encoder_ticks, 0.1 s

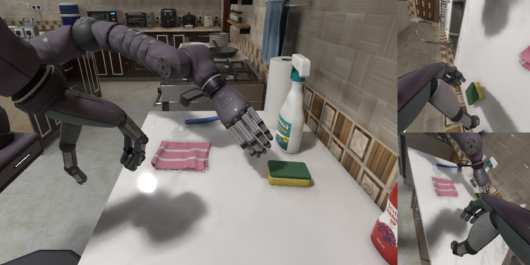R joints 45 14 62 120 -30 28 -8, 550 -149 1061, 0 0 -100, 77 64 0, 60, tips 15 5 139, 21 80 141, 4 79 140, -13 80 136, -27 83 121. L joints 18 62 53 76 -65 27 -57, 843 46 999, 66 6 -75, -8 100 0, 87, tips 15 9 139, 21 -93 140, 4 -93 141, -13 -94 136, -28 -96 121. Torso joints 537. Camera 713 -488 1306, -1 88 -47, 100 0 -1
2557,2202,2756,3415,1711,2363,1958,60,15,5,139,21,80,141,4,79,140,-13,80,136,-27,83,121,2256,2750,2652,2908,1310,2356,1401,87,15,9,139,21,-93,140,4,-93,141,-13,-94,136,-28,-96,121,537

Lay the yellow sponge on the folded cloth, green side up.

2557,2202,2757,3415,1712,2363,1957,60,15,5,139,21,80,141,4,80,140,-13,80,136,-27,83,121,2179,2757,2515,2885,1202,2193,1507,88,15,9,139,21,-93,140,4,-93,140,-12,-94,136,-27,-96,121,538
